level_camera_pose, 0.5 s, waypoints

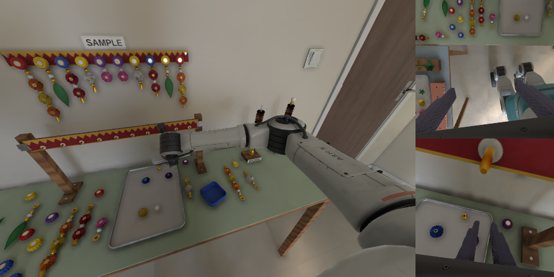R -164 425 464, -24 77 59, 92 0 38, 24. L -323 132 -32, 0 100 0, 90 0 43, 128. Head -26 33. Camera 510, 0 55 83, 100 0 0
R459606366476577559592500538024 L419533242500600500590500543128 E500500

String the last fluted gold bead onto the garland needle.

R440615372473577558590500543024 E501500
